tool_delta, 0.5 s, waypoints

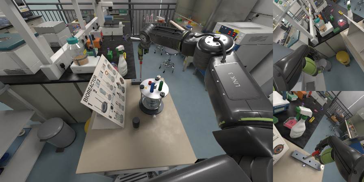R 31 343 642, -1 100 2, -8 -2 100, 11, tips 15 35 124, 24 60 125, 6 62 125, -10 42 56, -22 42 51. L -475 157 206, -1 100 0, 25 0 -97, 32, tips 15 -23 124, 21 -71 125, 4 -70 125, -12 -71 121, -27 -72 109. Base. Head -15 46. Camera 581, 0 72 69, 100 0 0

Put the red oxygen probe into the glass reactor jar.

R488439399500500500489t502515495i499493498m500492497r500501499l500500500 L500501500500500500501t501500500l500500500 B500500500 E501500
